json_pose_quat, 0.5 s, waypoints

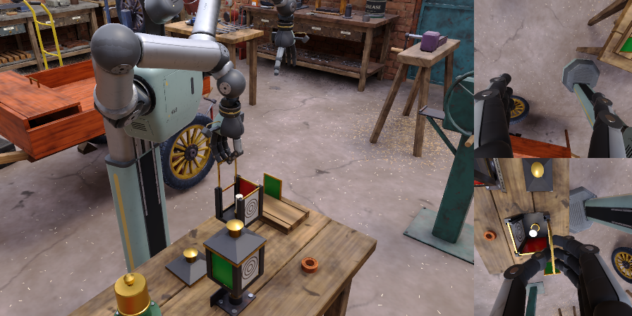R 379 -153 294, -9 3 -100, -96 26 10, 0, tips 0 -10 145, 23 6 146, 0 7 146, -23 6 146. L 330 452 396, 0 0 -100, 0 -100 0, 126, tips 0 76 145, 23 -74 147, 0 -74 147, -23 -74 147. Base. Camera 848 -1053 870, -38 78 -50, 90 43 -1
{"right": {"position": [0.379, -0.153, 0.294], "rotation": [0.026, 0.607, -0.793, -0.041], "gripper": 0.000, "thumb": [0.000, -0.010, 0.145], "index": [0.023, 0.006, 0.146], "middle": [0.000, 0.007, 0.146], "ring": [-0.023, 0.006, 0.146]}, "left": {"position": [0.330, 0.452, 0.396], "rotation": [0.001, 1.000, 0.000, -0.001], "gripper": 0.126, "thumb": [0.000, 0.076, 0.145], "index": [0.023, -0.074, 0.147], "middle": [0.000, -0.074, 0.147], "ring": [-0.023, -0.074, 0.147]}, "base": [0.000, 0.000, 0.000]}

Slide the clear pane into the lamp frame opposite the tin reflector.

{"right": {"position": [0.380, -0.153, 0.229], "gripper": 0.001, "thumb": [0.000, 0.006, 0.137], "index": [0.023, -0.004, 0.142], "middle": [0.000, 0.002, 0.144], "ring": [-0.023, -0.004, 0.142]}, "left": {"position": [0.331, 0.453, 0.395]}, "base": [0.000, -0.001, 0.000]}
